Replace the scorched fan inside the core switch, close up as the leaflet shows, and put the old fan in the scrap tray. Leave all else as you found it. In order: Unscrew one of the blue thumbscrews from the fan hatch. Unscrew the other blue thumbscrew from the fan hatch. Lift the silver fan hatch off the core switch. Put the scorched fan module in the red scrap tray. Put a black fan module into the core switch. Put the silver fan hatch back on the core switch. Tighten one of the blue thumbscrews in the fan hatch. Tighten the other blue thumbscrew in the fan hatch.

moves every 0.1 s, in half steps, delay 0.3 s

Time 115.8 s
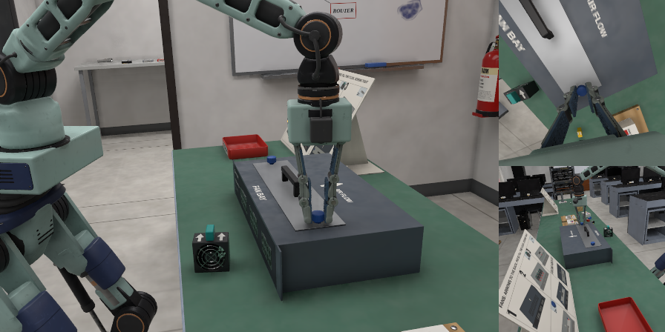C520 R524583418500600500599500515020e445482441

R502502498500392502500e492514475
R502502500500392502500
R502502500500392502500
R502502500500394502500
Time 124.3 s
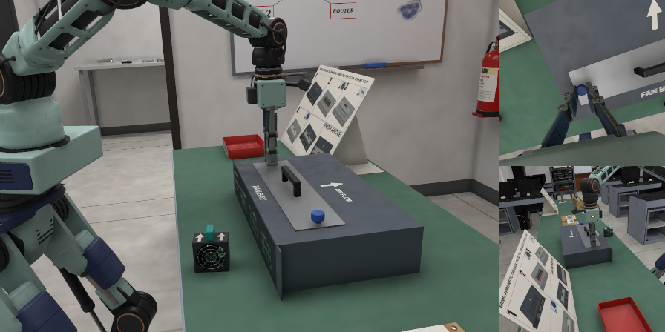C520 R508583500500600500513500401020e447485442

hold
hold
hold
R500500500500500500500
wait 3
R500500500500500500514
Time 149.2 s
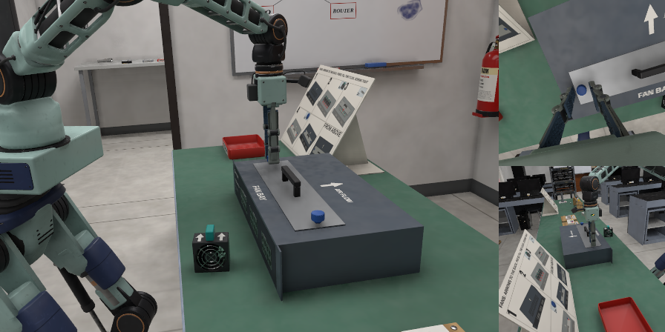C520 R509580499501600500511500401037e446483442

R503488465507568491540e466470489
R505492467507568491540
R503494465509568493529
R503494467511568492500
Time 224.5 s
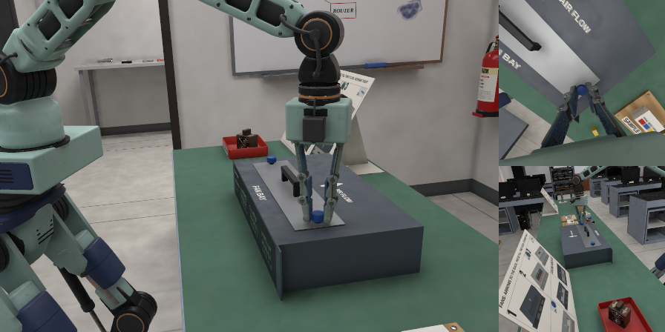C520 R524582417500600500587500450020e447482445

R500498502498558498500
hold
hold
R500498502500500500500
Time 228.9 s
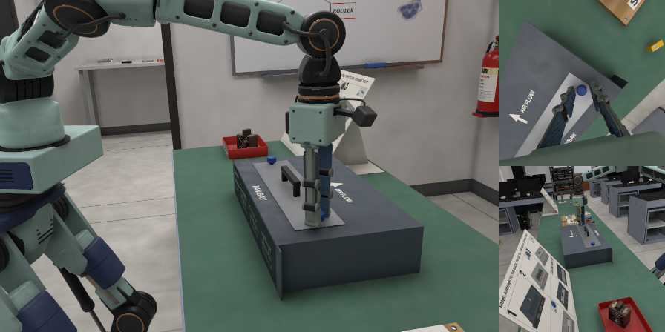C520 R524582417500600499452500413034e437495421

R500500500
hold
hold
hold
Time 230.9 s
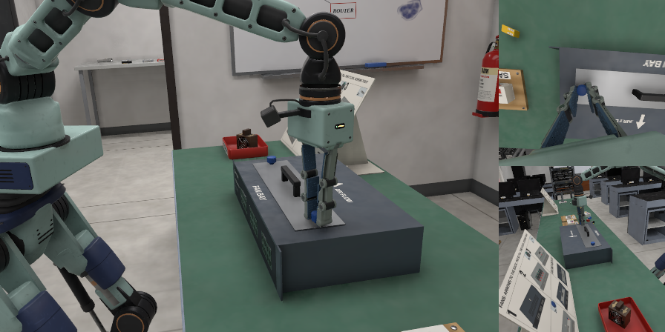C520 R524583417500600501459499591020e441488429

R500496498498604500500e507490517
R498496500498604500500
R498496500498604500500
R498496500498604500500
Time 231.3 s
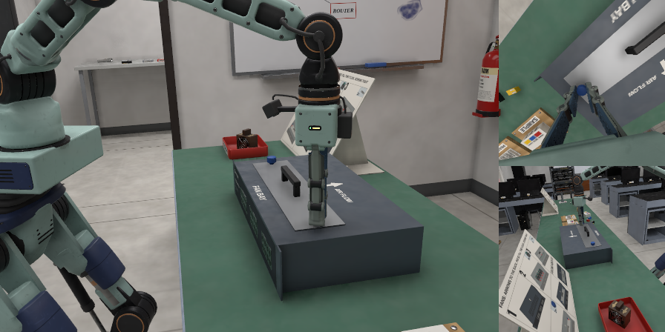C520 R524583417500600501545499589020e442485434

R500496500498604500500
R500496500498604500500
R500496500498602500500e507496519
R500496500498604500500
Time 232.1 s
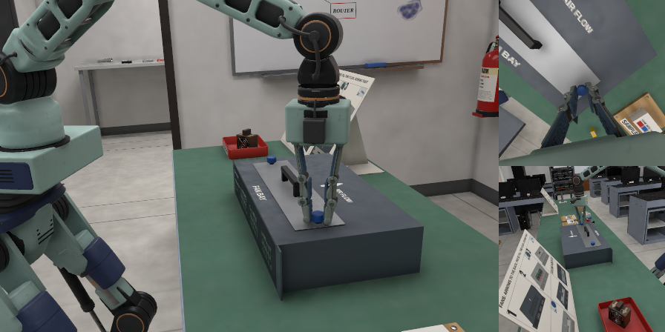C520 R524583417500600501593500462020e445482442

R500494500500598498500
R500494500498560500500
R500494500498520500500
hold
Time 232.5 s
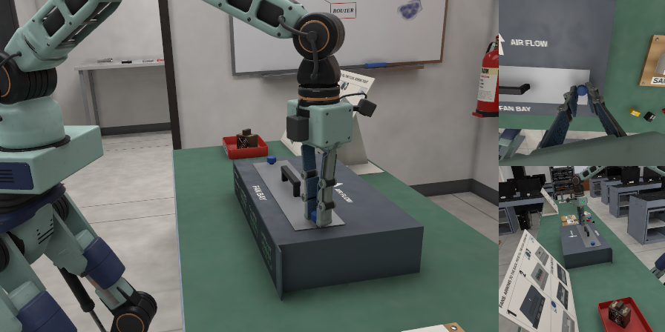C520 R524583417500600501531500405020e448481449

hold
R500494500500500498513
hold
hold
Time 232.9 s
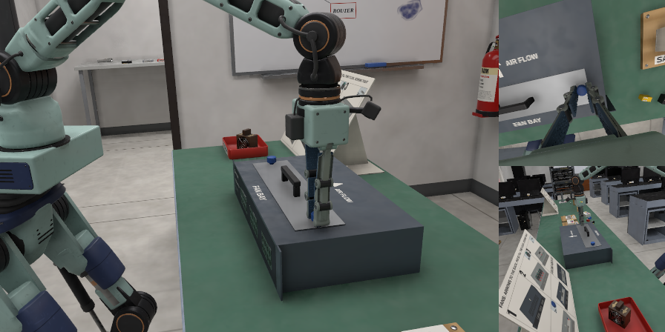C520 R524583417500600500522500402020e449481450

hold
R498504500500496502500
R498504500500484502500
R498502500500466500500e494500487
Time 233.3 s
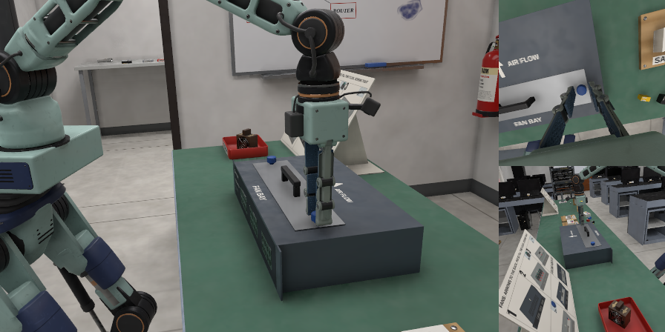C520 R525582417501600500522500402034e448481450

R500500500500434500500
R500500498500406502500
R500502500500394502500
R500502500500392500500
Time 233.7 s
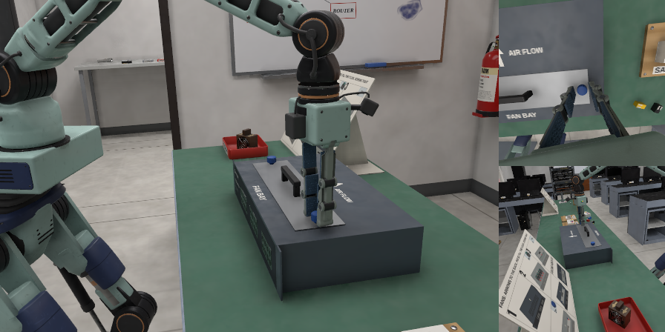C520 R524582417500600500541500409034e448481448

R498500500500390500500
R500500500500392502500e488506472
R500500500500392502500
R500500498500392502500
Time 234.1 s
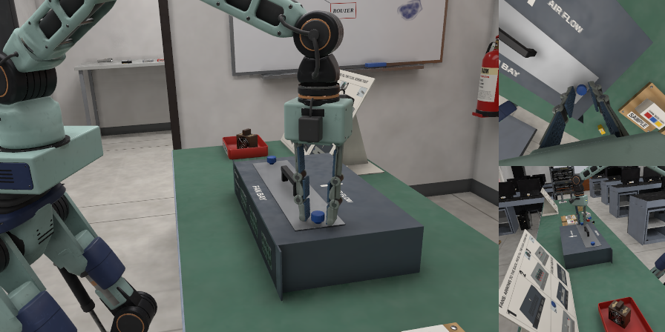C520 R524582417500600500594500467033e446481444

R500500500500390502500
R500500500500390500500
R500502500502390500500
R500500500500392502500
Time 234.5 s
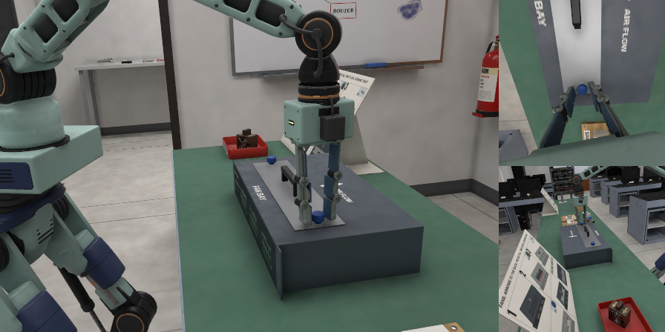C520 R524582417500600500588500547034e444483439

R500500500500392502500e492514475
R500500500500390502500
R500500498500390502500
R500500502500392502500
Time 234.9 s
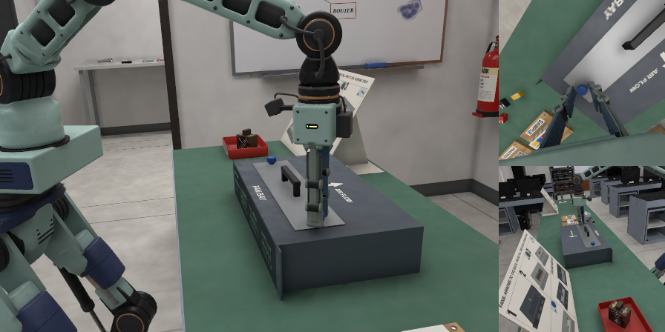C520 R524582417500600500525500597033e442484435

R500500502500392500500
R500502500500390500500e490516477
R500502500500390502500
R500500498500392502500
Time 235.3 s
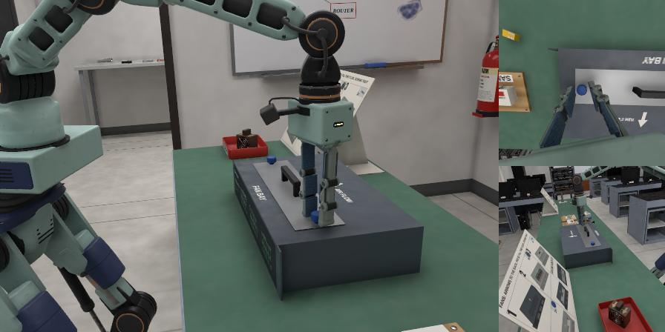C520 R524582417500600500445500584033e441487430

R500500500502392502500
R500500500500392502500
R500502500500392500500
R500500502500392500500e491516479
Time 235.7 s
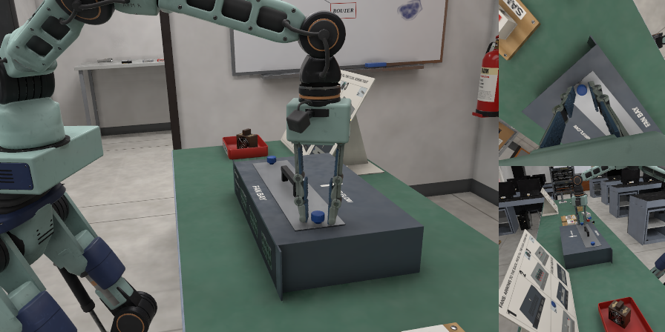C520 R524582417500600500401500515033e439490426

R500500500500392500500
R500502500500400502500
R500500500500438502500
R500500500500478500500
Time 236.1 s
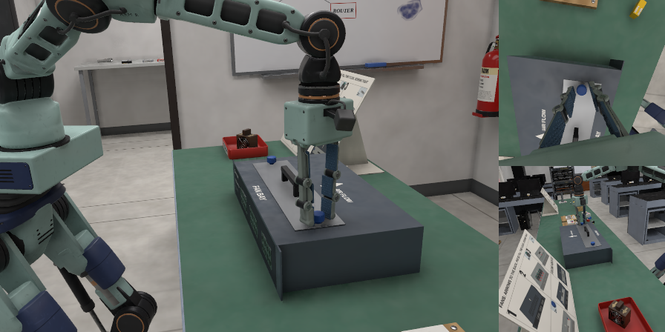C520 R524582417500600500422500437033e438494422

hold
R500500500500500500480
hold
hold
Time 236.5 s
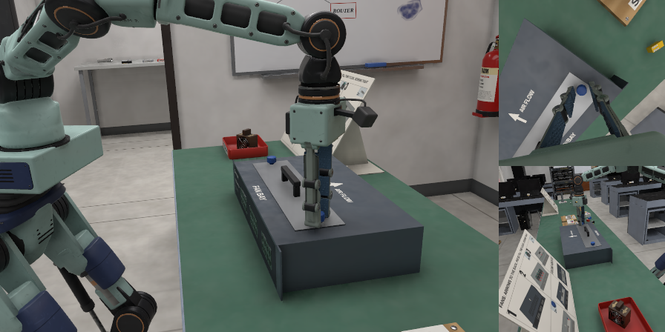C520 R524582417500600499452499412034e438495421

hold
hold
hold
R500500500500508500490
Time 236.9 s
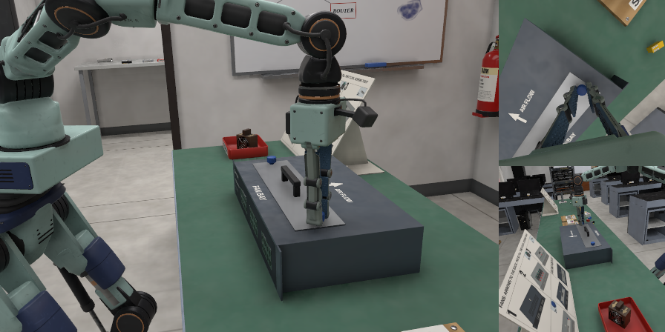C520 R524582417500600499452499412021e438495421

R500500500500544500500
R500500500500584498500
R500500500500602498500
R500500500500604498500e501490508
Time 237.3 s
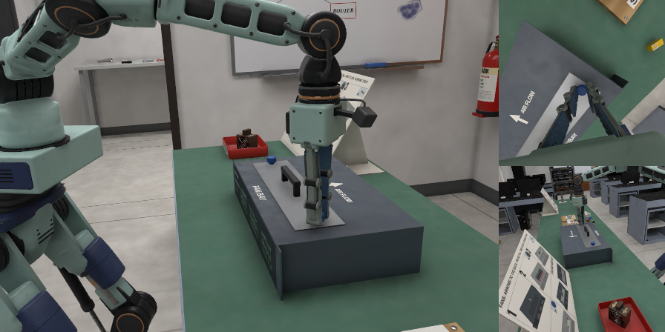C520 R524582417500600499440499420020e438495422

R500500500500604498500
R500498500500604498500
R500498500500604498500
R500498500500604498500
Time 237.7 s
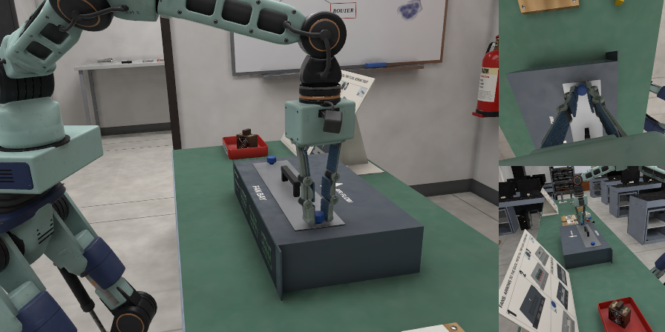C520 R524582417499600500403499476020e439493423

R500498500500602498500
R500498500498604498500e500486512
R500498500498604498500
R500498500498604498500
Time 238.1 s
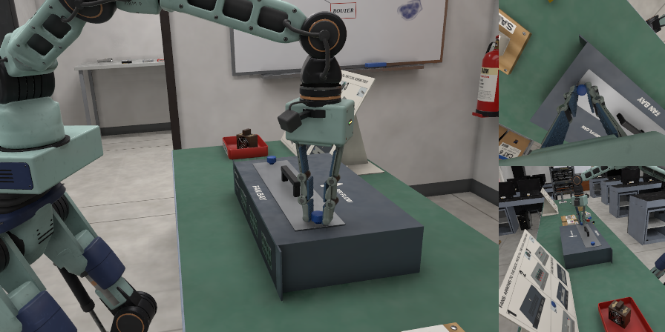C520 R524582417499600501420499561020e440489428

R500498500498604498500
R500498500498604498500
R500498500498604498500
R500498500498602498500
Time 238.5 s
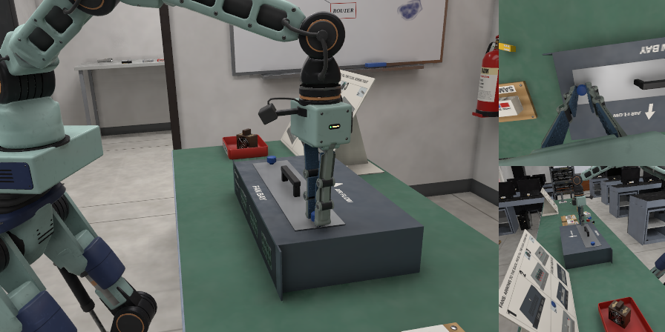C520 R524582417500600501478499598020e441487430

R500498500498604500500e505490517
R500496500498602500500
R500496500498602500500
R500496500498604500500
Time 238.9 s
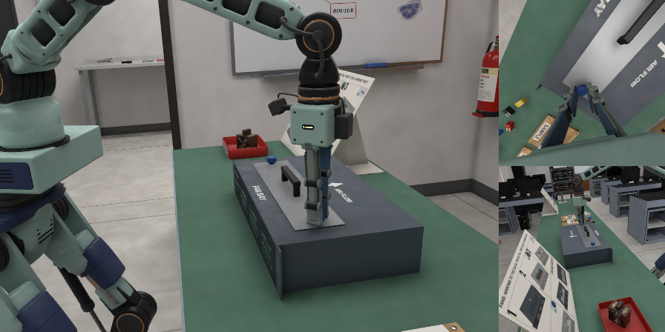C520 R524583417500600501554499584020e442484435

R500496500498606500500
R500496500498604498500
R500496500498604498500
R500496500500602498500e505494517
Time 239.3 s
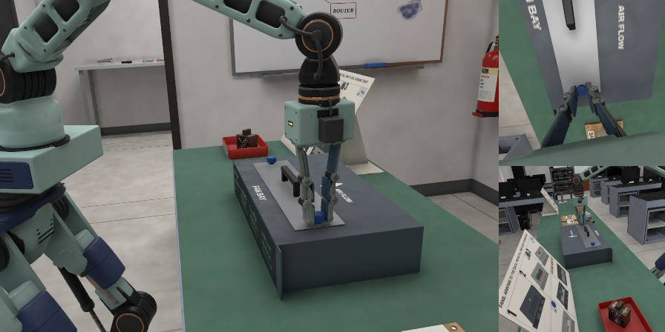C520 R524583417500600501598500521020e444483439

R500496500500602498500
R500496500498604498500
R500496500498604498500
R500496500498598498500
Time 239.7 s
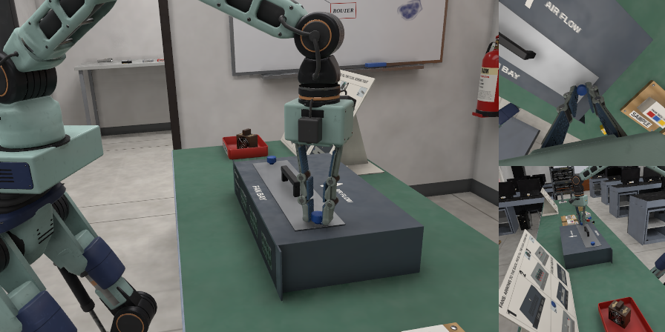C520 R524583417500600501584500445020e446482444

R500494500498558498500
R500494500498520500500
hold
hold
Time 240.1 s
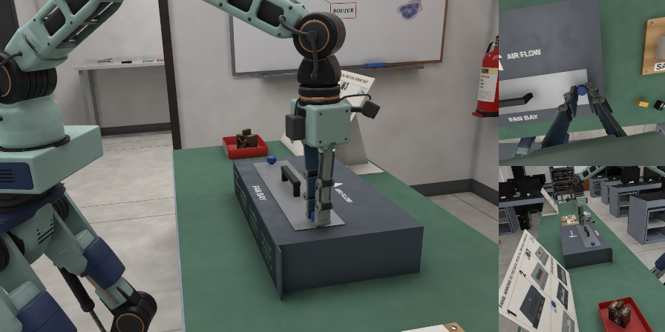C520 R524583417500600501526501403020e448481449

R500498500500500500500
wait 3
R500500500500500500513
hold
hold
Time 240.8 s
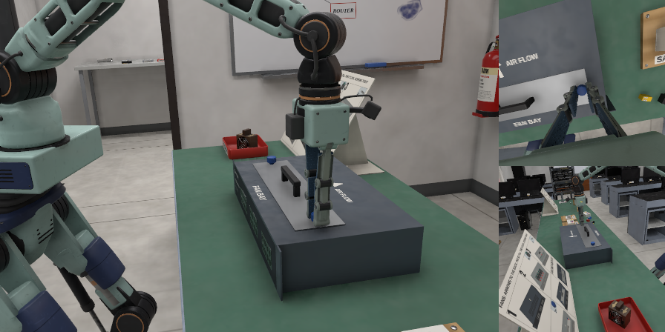C520 R524583417500600500522500402020e449482449

R498500500
R498500500500498500500
R500498500500486500500
R500498500500470500500
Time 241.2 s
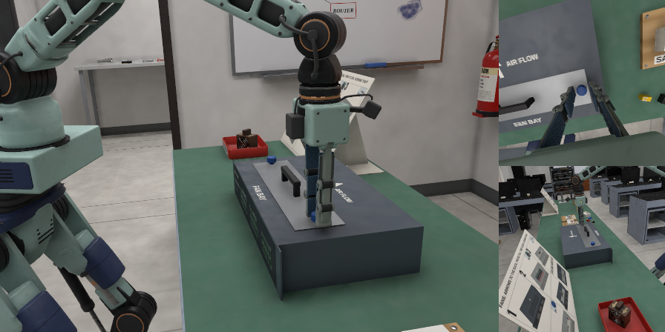C520 R525583417500600500522500402034e449482449

R500498500500440500500
R500500500500410500500
R500502500500396500500
R498502500500392500500
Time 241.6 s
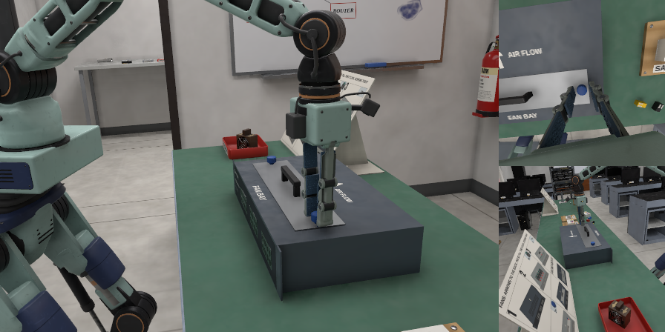C520 R524582417500600500546500411034e448481448

R500500500500390502500
R500500500500390502500e489508471
R500502500500392502500
R500500498500392500500
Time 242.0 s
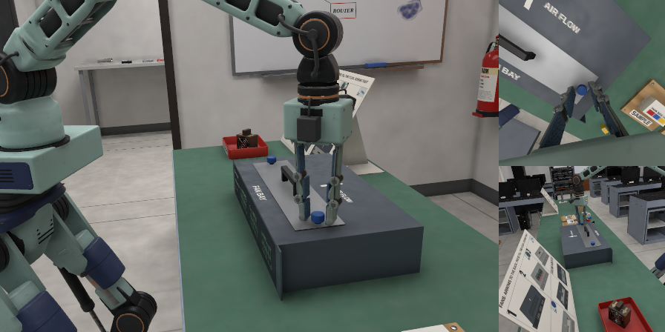C520 R524582417500600500593500462034e446481445

R500498500500390500500
R498500500500390502500
R500502500500392502500
R502502500500392502500
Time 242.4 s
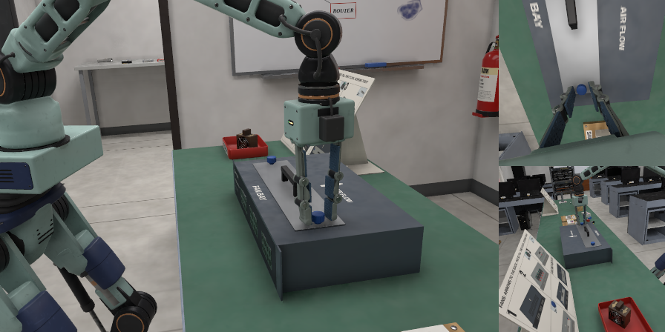C520 R524582417501600500585500553034e444482438

R500500500500390502500e492514473
R500500500500390502500
R500500498500392502500
R500500500500392502500
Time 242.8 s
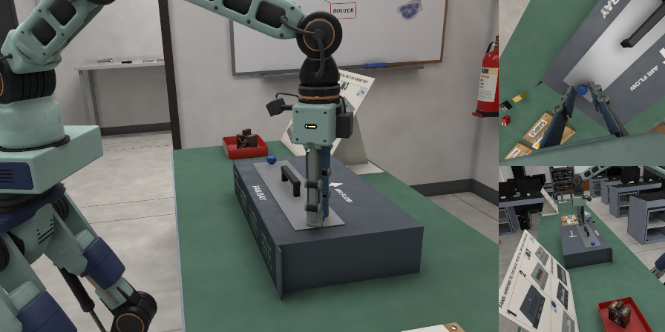C520 R524582417500600500529500596034e443484435

R500500500502390500500
R500502500502392500500
R500502500500392502500e491516481
R500500502500392502500
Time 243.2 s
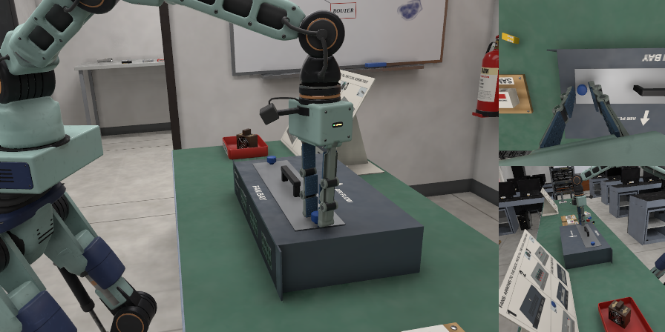C520 R524582417500600500448500585034e441487431

R500500500500392500500
R500500500500392500500
R500500500500390500500e493516481
R500500500500390502500
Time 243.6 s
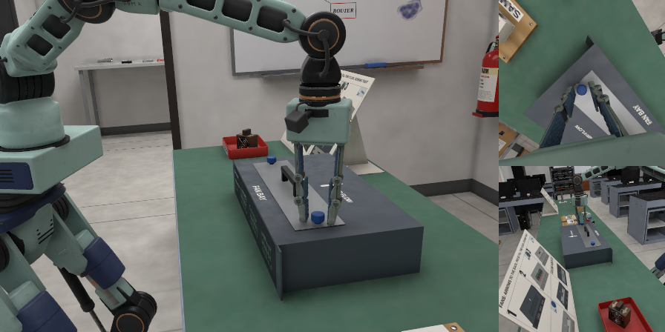C520 R524582417500600500402500519034e440490426

R500500498500392502500
R500500502500394500500
R500502500500428500500
R500500500500472500500
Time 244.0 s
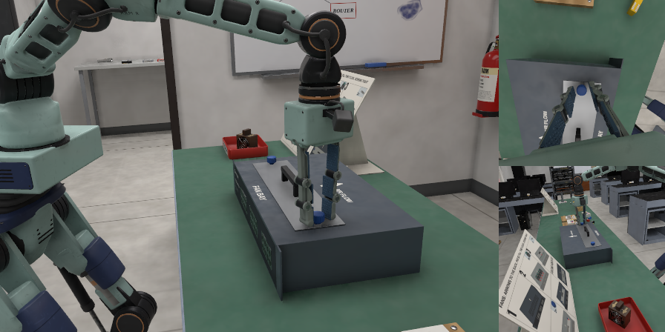C520 R524582417500600500420500441034e438493423

R500500500
R500500500500500500466
hold
hold
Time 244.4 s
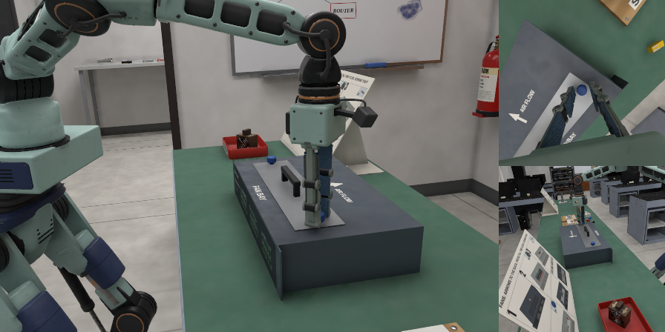C520 R524582417500600500452500413034e438495421

hold
hold
hold
hold
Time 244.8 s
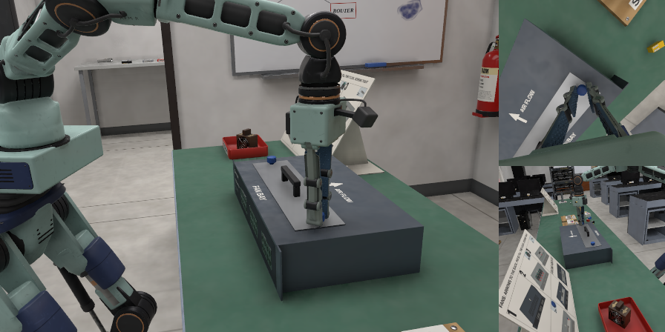C520 R524582417500600500452500412021e438495421

hold
R500500500500544500500e498500500
R500500500500588500500
R500500500500604498500
R498498500500602498500
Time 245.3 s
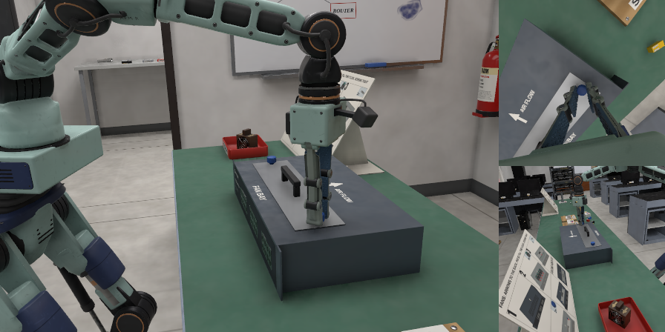C520 R524582417500600500448500415020e438495421

R500498500500604498500
R500498500500604498500
R500498500500604498500e502488512
R500498500500602498500
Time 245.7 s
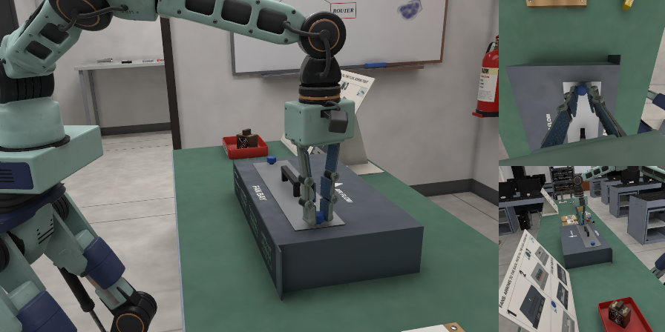C520 R524582417500600500406500466020e439492424

R500498500498604498500
R500498500498606498500
R500498500498604498500
R500498500498602498500e502486514
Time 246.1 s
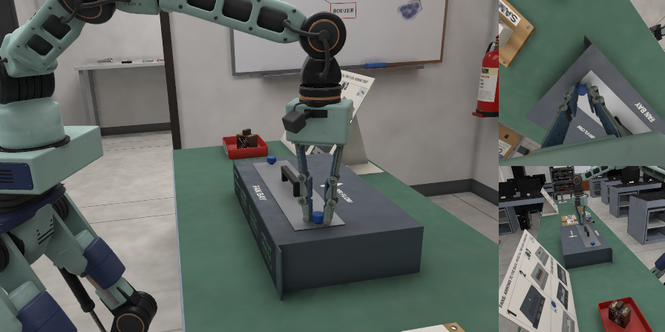C520 R524582417499600501410499543020e440490427

R500498500498604498500
R500498500498602498500
R500498500498604498500
R500496500498604498500
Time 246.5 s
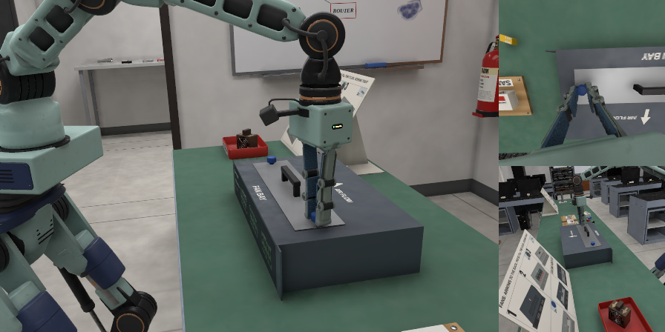C520 R524582417499600501469499595020e441487431

R500496500498604500500
R500496500498604500500e507492519
R500496500498604500500
R500496500498604500500
